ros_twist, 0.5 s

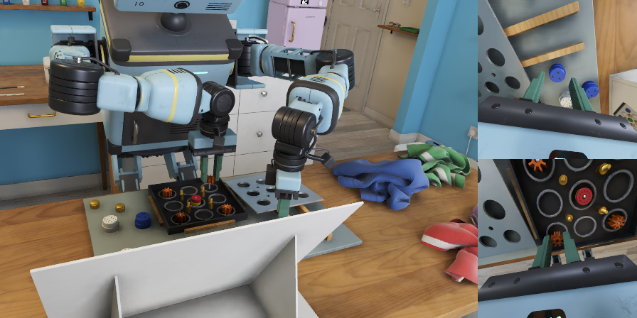R 370 31 51, -1 -1 -100, 1 -100 1, 22. L 591 117 61, 1 1 -100, 87 -49 0, 46. Base. Camera 1213 -309 557, -80 40 -44, 41 91 8

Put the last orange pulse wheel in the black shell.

right_twist: {linear: {x: 0.000, y: 0.001, z: -0.022}, angular: {x: 0.00, y: 0.00, z: 0.00}}
right_gripper: {position: 0.012}
left_twist: {linear: {x: 0.000, y: 0.000, z: 0.000}, angular: {x: 0.00, y: 0.00, z: 0.00}}
left_gripper: {position: 0.046}
cmd_vel: {linear: {x: 0.000, y: 0.000}, angular: {z: 0.000}}
